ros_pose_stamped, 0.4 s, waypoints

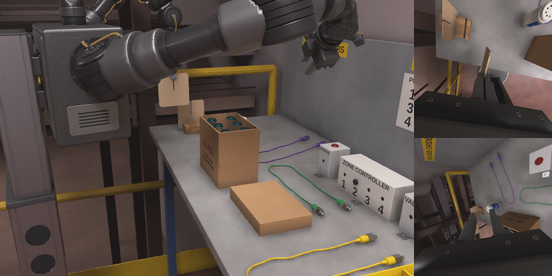R 634 -236 347, 24 75 -62, -4 -62 -78, 30. L 410 229 262, 1 -3 -100, -17 -99 3, 2. Base. Camera -98 -1064 504, 42 84 -33, 89 -45 0
right_pose: {position: {x: 0.6342, y: -0.2358, z: 0.3470}, orientation: {x: -0.896, y: 0.072, z: -0.098, w: 0.427}}
right_gripper: {position: 0.0298}
left_pose: {position: {x: 0.4099, y: 0.2291, z: 0.2620}, orientation: {x: 0.996, y: -0.083, z: 0.006, w: 0.016}}
left_gripper: {position: 0.0021}
base: {forward: 0.0000, left: 0.0000, turn_left: 0.000}

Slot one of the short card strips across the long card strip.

right_pose: {position: {x: 0.5849, y: -0.1368, z: 0.3448}, orientation: {x: -0.774, y: 0.024, z: -0.031, w: 0.632}}
left_pose: {position: {x: 0.4530, y: 0.1456, z: 0.3106}, orientation: {x: 0.959, y: -0.057, z: 0.001, w: 0.279}}
left_gripper: {position: 0.0001}
base: {forward: -0.0001, left: 0.0000, turn_left: 0.000}
